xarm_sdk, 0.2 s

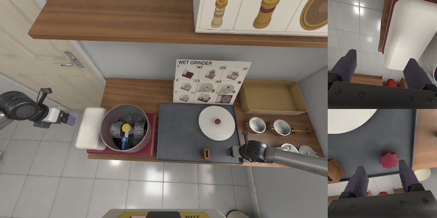R 243 -401 920, 0 0 -100, -5 -100 0, 62. L 370 459 1132, 0 0 -100, -5 -100 0, 94. Base. Head 0 69. Camera 216 0 1673, 36 0 -93, 0 -100 0
right.set_servo_cartesian([243.4, -400.9, 920.0, 179.9, 0.2, -2.9])
right.set_gripper_position(559)
left.set_servo_cartesian([370.4, 459.4, 1131.6, 179.9, 0.0, -2.7])
left.set_gripper_position(848)
base.move(0.0, 0.0, 0.0)
head.move(0.0, 68.8)

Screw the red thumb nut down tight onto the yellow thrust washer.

right.set_servo_cartesian([240.8, -414.7, 914.1, 179.9, 0.1, -2.9])
left.set_servo_cartesian([370.4, 459.3, 1131.6, 179.9, 0.0, -2.7])
base.move(0.1, 0.1, 0.0)
